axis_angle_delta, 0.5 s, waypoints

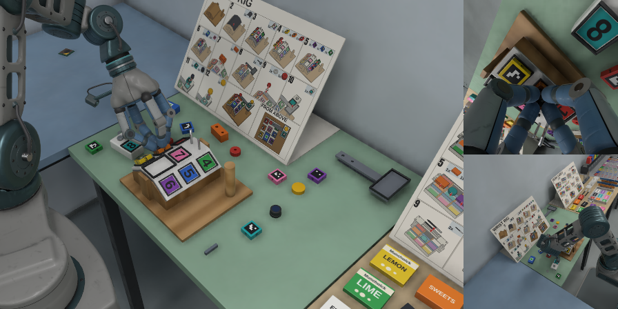R 418 159 79, 0 -58 -82, 100 -1 1, 11, tips 0 -15 156, 15 0 156, 0 15 156, -15 0 156. Base. Camera 16 -527 747, 49 55 -67, 74 -67 -1

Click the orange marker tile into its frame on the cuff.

position: 0.0 0.2 0.3; rotation: 0.77 0.12 0.63 0.8; gripper: 3.1; thumb: 0.0 -1.0 0.1; index: 1.0 0.0 0.2; middle: 0.0 1.0 0.1; ring: -1.0 0.0 0.1
base: 0.0 0.0 0.0
